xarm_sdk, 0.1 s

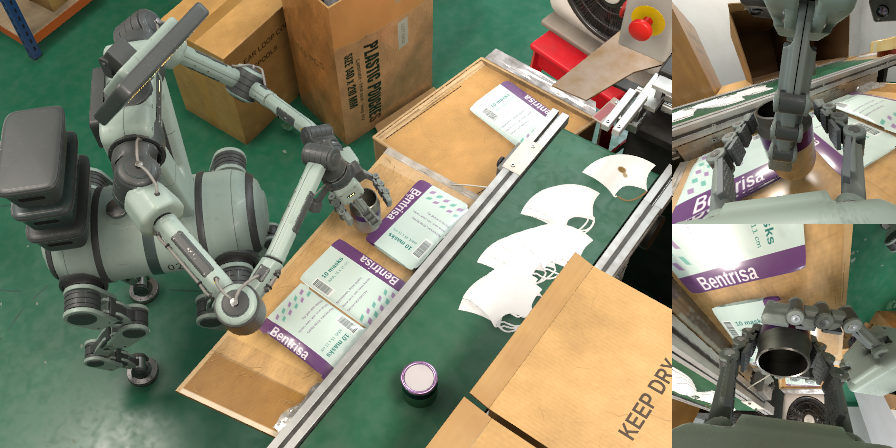R 533 -207 760, 32 11 -94, -31 95 0, 64. L 534 -220 774, 36 -93 0, -93 -36 0, 84. Camera 488 -1357 2360, -1 57 -82, 99 -11 -9
right.set_servo_cartesian([532.6, -207.0, 759.9, -180.0, 20.0, -161.8])
right.set_gripper_position(471)
left.set_servo_cartesian([534.0, -219.6, 773.8, 172.7, -89.8, -61.6])
left.set_gripper_position(617)

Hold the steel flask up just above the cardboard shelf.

right.set_servo_cartesian([532.8, -207.0, 774.1, -180.0, 20.1, -161.8])
right.set_gripper_position(401)
left.set_servo_cartesian([533.8, -219.3, 774.0, 175.2, -89.8, -64.0])
